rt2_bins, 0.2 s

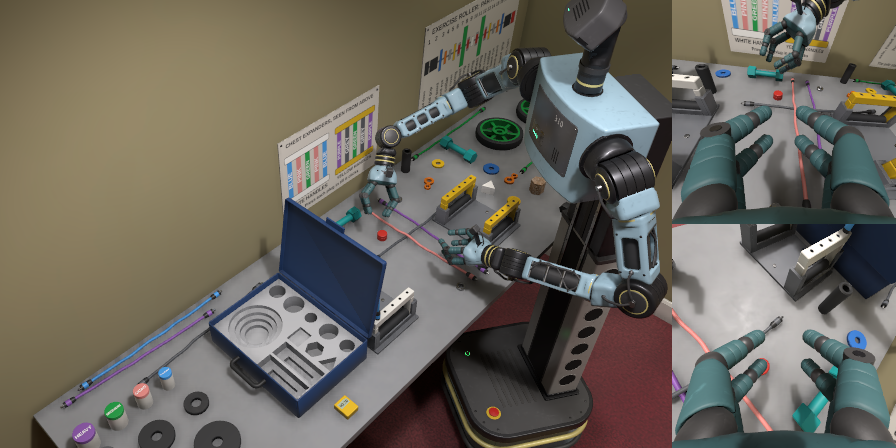R 460 -247 122, 28 62 -73, 96 -17 23, 38, tips 19 -27 131, 19 27 131, -19 28 131, -19 -28 131. L 307 -54 144, 47 -81 -34, -84 -53 12, 24, tips 19 20 132, 19 -20 131, -19 -20 131, -19 20 131. Base. Camera 889 1168 1447, -15 -71 -68, -98 21 0

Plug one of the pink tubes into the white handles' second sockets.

0 126 119 123 112 129 138 168 128 128 128 128 128 128 128 128 128 128 128 128 126 126 122 142 144 112 200 128 128 128 128 128 128 128 128 128 128 128 128 128 128 128
